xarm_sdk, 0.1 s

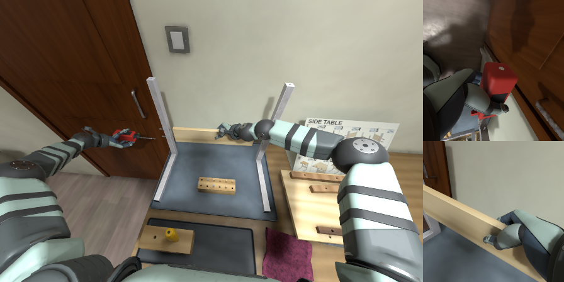R 615 31 203, 0 59 -81, 100 8 5, 9, tips 12 30 105, 19 51 107, 4 51 108, -10 51 103. L 621 496 162, 87 -49 -4, 8 6 100, 35, tips 10 -10 106, 22 -55 107, 3 -61 105, -11 -61 102. Base. Head 6 48. Camera 135 10 700, 66 6 -74, 10 -100 0
right.set_servo_cartesian([615.2, 31.3, 202.8, 176.4, -35.8, 96.5])
right.set_gripper_position(96)
right.move_thumb(11.9, 29.6, 104.5)
right.move_index(18.7, 51.4, 106.7)
right.move_middle(3.8, 51.3, 107.5)
right.move_ring(-10.2, 51.0, 102.8)
left.set_servo_cartesian([620.7, 496.4, 161.6, 92.4, 5.0, 60.9])
left.set_gripper_position(366)
left.move_thumb(9.7, -10.2, 105.7)
left.move_index(22.0, -54.7, 107.4)
left.move_middle(3.3, -60.5, 104.6)
left.move_ring(-11.2, -61.0, 101.9)
base.move(0.0, 0.0, 0.0)
head.move(5.5, 47.8)

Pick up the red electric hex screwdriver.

right.set_servo_cartesian([614.4, 34.1, 202.9, 176.5, -35.8, 95.5])
right.set_gripper_position(0)
right.move_thumb(19.4, 76.5, 67.6)
right.move_index(15.2, 18.3, 86.9)
right.move_middle(4.2, 35.1, 99.5)
right.move_ring(-10.2, 44.9, 100.1)
left.set_servo_cartesian([620.3, 496.3, 162.5, 92.5, 5.0, 60.9])
left.set_gripper_position(212)
left.move_thumb(10.7, -28.7, 103.7)
left.move_index(19.1, -41.3, 103.6)
left.move_middle(3.4, -56.1, 103.1)
left.move_ring(-10.7, -53.7, 100.4)
base.move(-0.2, -0.1, 0.0)
